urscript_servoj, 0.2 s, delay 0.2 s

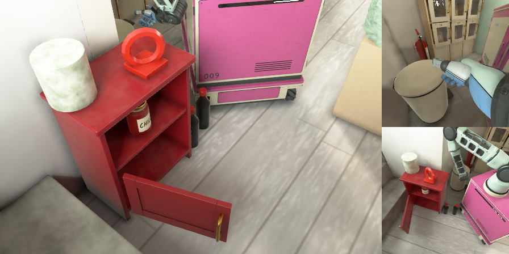R joints 60 69 -6 140 -120 64 -90, 257 -473 450, -6 -71 -70, -100 4 5, 0, tips 60 58 78, 18 60 106, 3 60 106, -11 61 102, -23 62 92. Camera 1551 -400 1193, -67 6 -74, 12 99 -2
servoj([1.0466, 1.2010, -0.0995, 2.4457, -2.0912, 1.1088, -1.5670])
rq_move(255)
set_thumb([0.060, 0.058, 0.078])
set_index([0.018, 0.060, 0.106])
set_middle([0.003, 0.060, 0.106])
set_ring([-0.011, 0.061, 0.102])
set_little([-0.023, 0.062, 0.092])

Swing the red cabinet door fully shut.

servoj([0.8655, 1.0652, -0.0194, 2.4405, -1.7381, 1.0643, -1.9708])
set_thumb([0.068, 0.064, 0.065])
set_ring([-0.010, 0.061, 0.102])
set_little([-0.023, 0.063, 0.092])
